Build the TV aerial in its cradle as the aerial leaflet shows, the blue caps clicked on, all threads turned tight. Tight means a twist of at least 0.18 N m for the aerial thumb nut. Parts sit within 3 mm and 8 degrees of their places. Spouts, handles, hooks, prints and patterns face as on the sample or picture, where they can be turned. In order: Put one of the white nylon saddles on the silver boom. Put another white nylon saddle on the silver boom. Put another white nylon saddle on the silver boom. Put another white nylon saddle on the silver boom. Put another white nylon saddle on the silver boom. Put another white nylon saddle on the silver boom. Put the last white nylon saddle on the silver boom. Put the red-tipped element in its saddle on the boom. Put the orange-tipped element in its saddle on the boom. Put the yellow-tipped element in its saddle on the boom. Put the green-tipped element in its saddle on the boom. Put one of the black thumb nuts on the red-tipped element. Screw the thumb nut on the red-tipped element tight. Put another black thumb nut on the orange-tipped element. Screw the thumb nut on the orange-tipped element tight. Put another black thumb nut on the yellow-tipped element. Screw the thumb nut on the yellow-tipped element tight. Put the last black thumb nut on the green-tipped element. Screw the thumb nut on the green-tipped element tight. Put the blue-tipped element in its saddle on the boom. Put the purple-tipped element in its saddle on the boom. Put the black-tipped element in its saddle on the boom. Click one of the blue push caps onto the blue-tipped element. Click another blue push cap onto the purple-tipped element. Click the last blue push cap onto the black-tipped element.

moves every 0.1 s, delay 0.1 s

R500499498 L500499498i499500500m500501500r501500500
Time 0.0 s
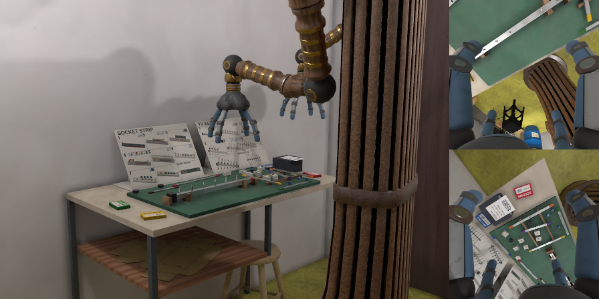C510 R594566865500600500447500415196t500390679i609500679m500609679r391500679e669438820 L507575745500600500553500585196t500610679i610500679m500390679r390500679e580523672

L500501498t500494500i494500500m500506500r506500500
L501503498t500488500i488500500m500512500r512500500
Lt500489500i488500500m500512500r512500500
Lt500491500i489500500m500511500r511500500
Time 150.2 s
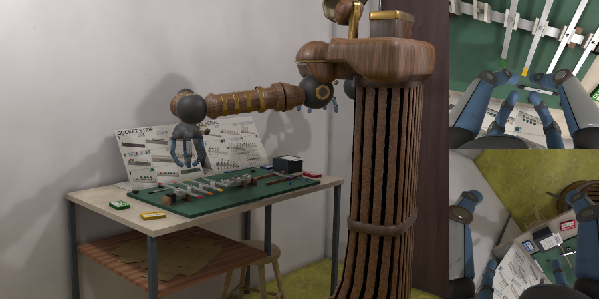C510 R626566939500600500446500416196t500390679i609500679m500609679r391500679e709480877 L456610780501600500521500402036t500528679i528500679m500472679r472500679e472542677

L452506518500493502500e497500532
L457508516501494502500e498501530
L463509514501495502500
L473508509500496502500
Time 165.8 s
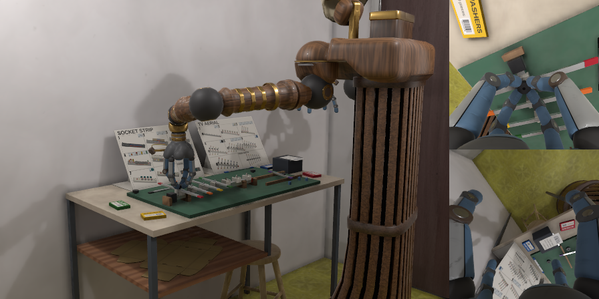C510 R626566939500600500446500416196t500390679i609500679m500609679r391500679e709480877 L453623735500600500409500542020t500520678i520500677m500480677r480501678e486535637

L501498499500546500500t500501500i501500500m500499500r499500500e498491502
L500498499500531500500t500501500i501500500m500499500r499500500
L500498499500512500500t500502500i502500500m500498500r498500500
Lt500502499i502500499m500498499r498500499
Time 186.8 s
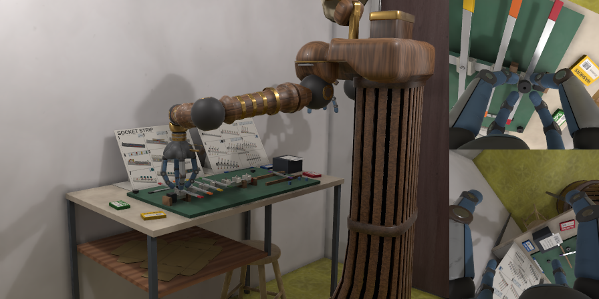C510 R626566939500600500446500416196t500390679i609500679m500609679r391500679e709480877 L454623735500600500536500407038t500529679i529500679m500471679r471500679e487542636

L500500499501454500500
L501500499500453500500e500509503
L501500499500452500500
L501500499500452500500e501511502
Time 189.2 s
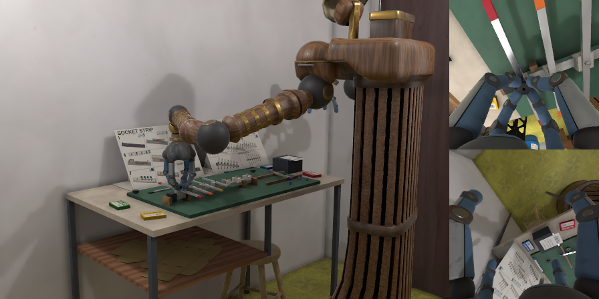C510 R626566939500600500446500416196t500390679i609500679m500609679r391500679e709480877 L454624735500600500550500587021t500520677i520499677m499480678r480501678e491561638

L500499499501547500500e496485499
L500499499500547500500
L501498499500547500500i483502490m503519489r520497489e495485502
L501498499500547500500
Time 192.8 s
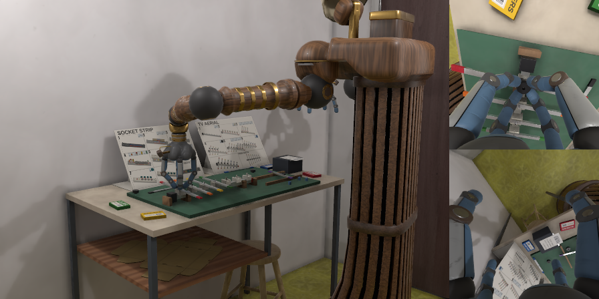C510 R626566939500600500446500416196t500390679i609500679m500609679r391500679e709480877 L454624735500600500401500486021t500520677i521499678m498480678r480500678e486534637

Lt500502499i502501499m501498499r499499499
Lt500502499i502500499m501498499r498499499
Lt500508500i507500500m501492500r492499500
Lt500508501i508500501m501492501r490499500
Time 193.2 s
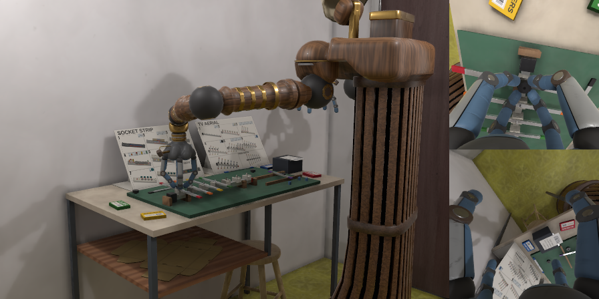C510 R626566939500600500446500416196t500390679i609500679m500609679r391500679e709480877 L454623735500600500401500487027t500524677i524499677m499477678r477500678e486534637

Lt500506502i506501501m501493501r492500501
Lr496500501
Lt500501501i502501501
hold
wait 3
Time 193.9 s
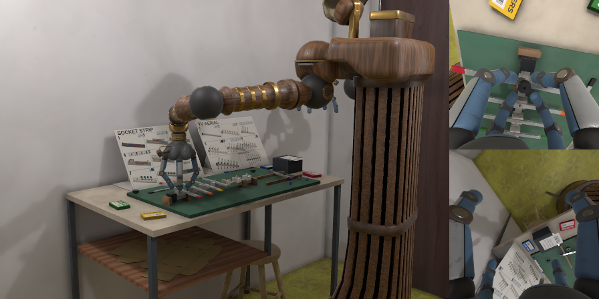C510 R626566939500600500446500416196t500390679i609500679m500609679r391500679e709480877 L453624735500600500401500487043t500531679i532500679m500469679r468500679e486534637

hold
L500500499
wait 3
L501497499
L500490499500499500500
L499482500500496500500t500497500i497500500m500502500r502500500
Re497501502 L493478504500490500500t500497499i495500498m500504499r504500499e496488506
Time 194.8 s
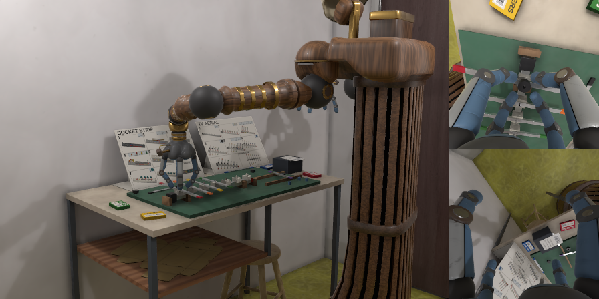C510 R626566939500600500446500416196t500390679i609500679m500609679r391500679e709480877 L454623735500600500401500486043t500531679i532500679m500469679r468500679e486533637

L486478509501484500500t500487494i481500491m500518492r518500492e493490512
L481483513500482500500t500499500i499500500m500501500r501500500e490492517
L478489514500482500500t500493497i490500495m500510495r510500495
L476493515500482500500t500505503i508500504m500493504r493500504
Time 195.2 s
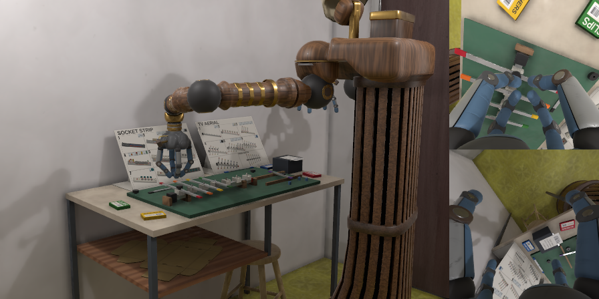C510 R626566939500600500446500416196t500390679i609500679m500609679r391500679e709480877 L448613738500600500406500466024t500523676i520500674m500479675r479500675e483528641

L476495515500481500500t500498499i497500499m500504499r504500499
L476496516500481501500t500505503i507500504m500493504r493500504e489500524
L476497516500482501500e490499524
L476498515500482501500e490501526
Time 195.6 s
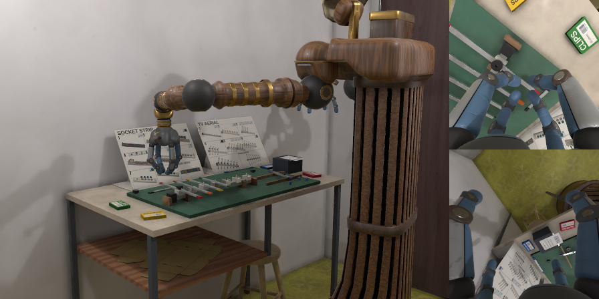C510 R626566939500600500446500416196t500390679i609500679m500609679r391500679e709480877 L437611746500600500420500440027t500524677i522500676m500478676r477500676e479528651

L476499515500481501500r498500501e491501525
L476500516501482501500e491503527
L475501516501482501500e492503526
L476502515500482501500
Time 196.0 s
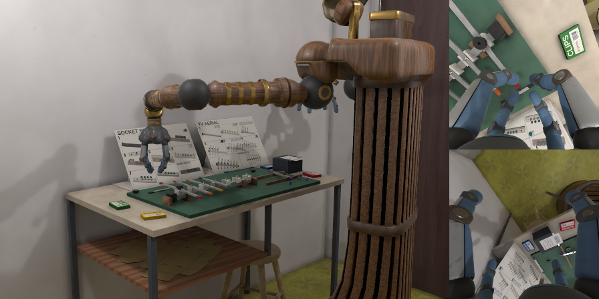C510 R626566939500600500446500416196t500390679i609500679m500609679r391500679e709480877 L426611753500600500440500420036t500528679i527500679m500473679r472500679e475529661

L476502515500482500500i501500500
L476502516500481501500
L476504515500481501500
L476506515500482501500e496505531
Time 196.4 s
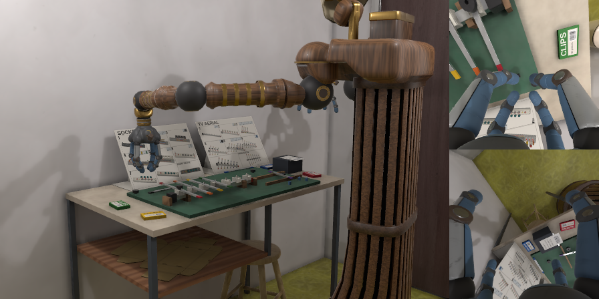C510 R626566939500600500446500416196t500390679i609500679m500609679r391500679e709480877 L414612760501600500465500406036t500528679i527500679m500473679r472500679e472531673

L477507514501483501500e496505531
L481507512500485501500e499505527
L486506508500488501500e498505524
L493504504500493501500
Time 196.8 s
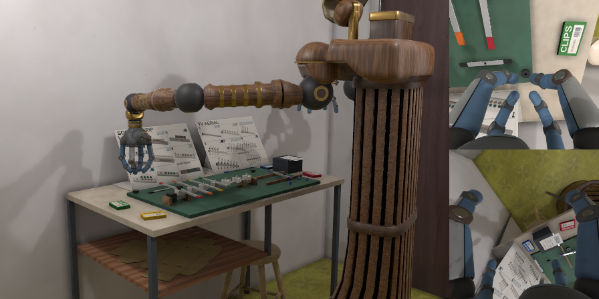C510 R626566939500600500446500416196t500390679i609500679m500609679r391500679e709480877 L405615766501600500488500401036t500528679i528500679m500473679r472500679e470533686

hold
hold
hold
L500507498501496501500
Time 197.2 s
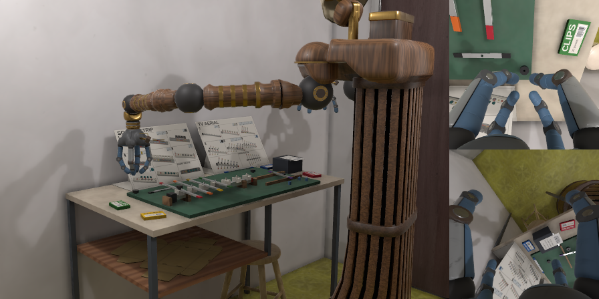C510 R626566939500600500446500416196t500390679i609500679m500609679r391500679e709480876 L402616768501600500497500400036t500528679i528500679m500472679r472500679e470533689

L500516498500492501500
L501522498500488500500
L501524499501486500500
L501525498500488500500
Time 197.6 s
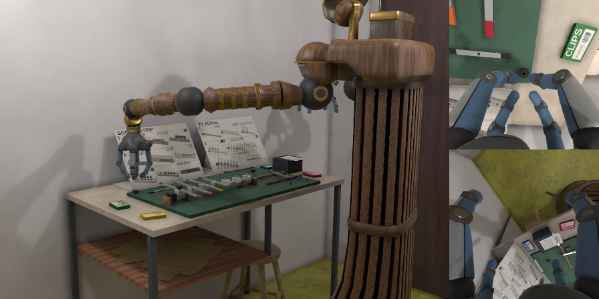C510 R626566939500600500446500416196t500390679i609500679m500609679r391500679e709480877 L402621768500600500506500400036t500528679i528500679m500472679r472500679e470537689

L501524498500491500500e502512507
L501521499500495500500e502509507
L500517498
L501512499
